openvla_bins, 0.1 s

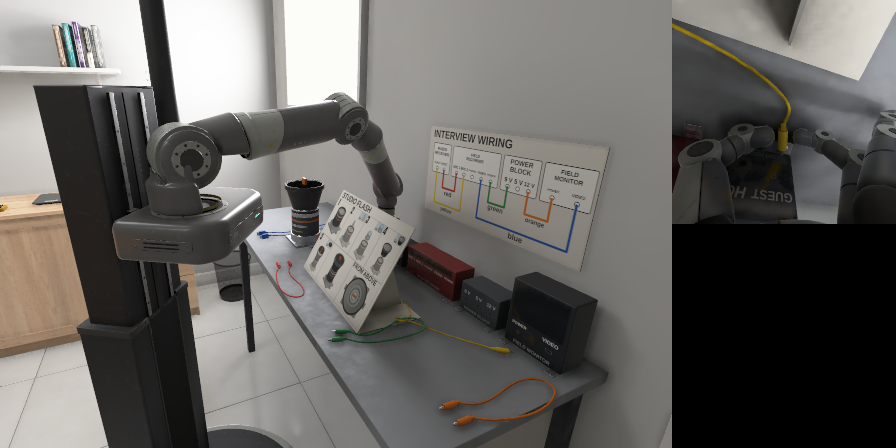R 167 132 1370, -2 93 35, -60 -30 74, 22, tips 0 -24 158, 30 122 159, 0 21 160, -30 125 157. Base. Camera 579, 1 -94 -33

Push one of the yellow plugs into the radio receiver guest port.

128 128 128 128 128 128 22 128 128 128 128 128 128 128 128 128 128 128 128 128 128 128
